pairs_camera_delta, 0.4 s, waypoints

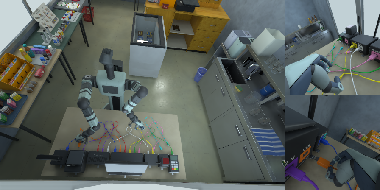R -578 439 1194, -20 81 55, -98 -22 -4, 0, tips 14 30 91, 16 44 92, 5 38 53, -8 36 47. L -30 332 1228, -12 85 52, -99 -8 -9, 21, tips 14 -16 90, 13 -63 91, 5 -36 62, -8 -34 55. Base. Camera 1336, 12 -55 -83

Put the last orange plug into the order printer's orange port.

R: position x=+1 y=+15 z=-10 rotation rx=-2.1 ry=-0.7 rz=-1.3 thumb thumb_x=+1 thumb_y=+5 thumb_z=-2 index index_x=+1 index_y=-5 index_z=-3 middle middle_x=+0 middle_y=+0 middle_z=+0 ring ring_x=+0 ring_y=+0 ring_z=+0 | L: position x=+0 y=+0 z=+0 grip=-1 thumb thumb_x=+0 thumb_y=+0 thumb_z=+0 index index_x=+0 index_y=+0 index_z=+0 middle middle_x=+0 middle_y=+0 middle_z=+0 ring ring_x=+0 ring_y=+0 ring_z=-1 | base forward=+0 left=+0 turn_left=+0.0
